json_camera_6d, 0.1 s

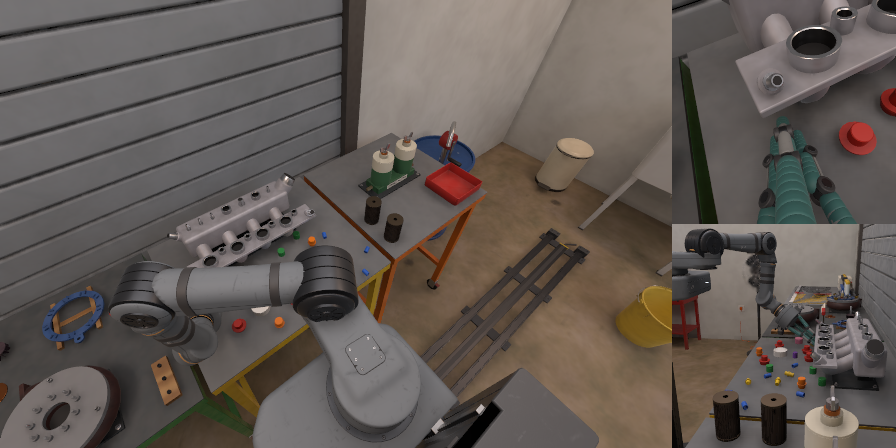R -408 213 944, -31 -20 93, 69 -72 8, 16. Base. Camera 1718, 0 -65 -76
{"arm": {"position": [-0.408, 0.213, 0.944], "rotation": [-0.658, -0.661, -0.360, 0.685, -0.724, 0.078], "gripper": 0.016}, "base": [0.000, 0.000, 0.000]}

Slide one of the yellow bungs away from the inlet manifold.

{"arm": {"position": [-0.386, 0.221, 0.935], "rotation": [-0.658, -0.661, -0.361, 0.686, -0.724, 0.077], "gripper": 0.013}, "base": [0.000, 0.000, 0.000]}
